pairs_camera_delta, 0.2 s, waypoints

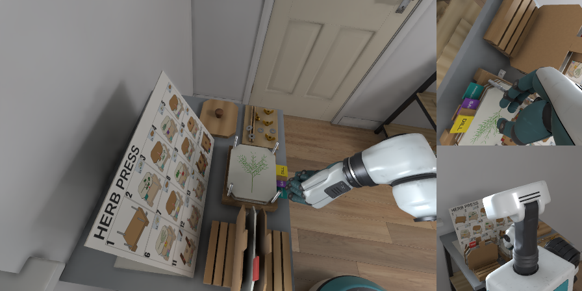R 194 87 537, -34 -14 93, -57 82 -8, 14, tips 15 32 124, 24 61 126, 7 61 126, -10 40 67, -21 39 59. Base. Camera 608, 8 -59 -80

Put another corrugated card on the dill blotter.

position x=-15 y=+17 z=-23 rotation rx=-14.9 ry=+4.0 rz=+12.4 grip=+1 thumb thumb_x=+0 thumb_y=-1 thumb_z=+0 index index_x=+0 index_y=+0 index_z=+0 middle middle_x=+0 middle_y=+0 middle_z=+0 ring ring_x=+0 ring_y=+0 ring_z=+0 little little_x=+0 little_y=+0 little_z=+0 | base forward=+0 left=+0 turn_left=+0.0
